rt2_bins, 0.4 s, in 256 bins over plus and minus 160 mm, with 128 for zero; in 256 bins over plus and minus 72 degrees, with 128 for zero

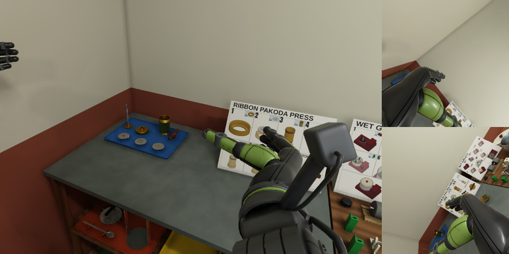R 398 -231 477, 62 79 -3, 77 -61 -20, 96, tips 15 -12 123, 21 106 124, 4 106 125, -13 107 122, -28 104 102. L 369 328 525, 64 -76 5, -77 -64 0, 96, tips 15 12 123, 21 -106 124, 4 -106 125, -13 -107 122, -28 -104 102. Base. Camera 77 -290 669, 79 36 -50, 45 -89 5

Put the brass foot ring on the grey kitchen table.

0 125 128 129 128 128 128 0 128 128 128 128 128 128 128 128 128 128 128 128 128 128 128 124 128 129 128 128 128 0 128 128 128 128 128 128 128 128 128 128 128 128 128 128 128 149 132 120
